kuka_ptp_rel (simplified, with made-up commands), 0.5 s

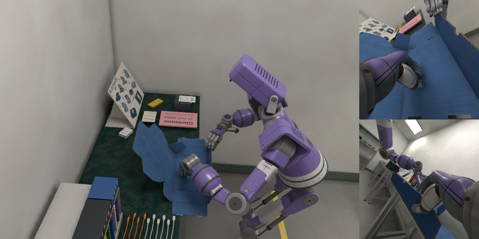R joints -4 43 5 123 125 -43 -91, 335 -139 846, 34 64 -68, 32 61 73, 42, tips 15 18 124, 21 75 125, 4 75 126, -12 76 121. L joints 64 35 -47 104 66 -69 -28, 468 52 798, 1 -1 -100, -27 96 -1, 12, tips 15 -33 124, 21 -59 126, 4 -60 126, -12 -60 121. Torso joints 393. Base. Camera 479 1323 2065, 3 -82 -58, -100 -6 4

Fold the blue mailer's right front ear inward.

R: PTP_REL {A1 23.02, A2 4.98, A3 -9.37, A4 -14.77, A5 2.60, A6 -13.64, A7 4.50}
R: GRIP(42.2)
L: GRIP(15.8)
L: SET_thumb({thumb_x 0.1, thumb_y -1.1, thumb_z 0.1})
L: SET_index({index_x 0.0, index_y -1.6, index_z -0.3})
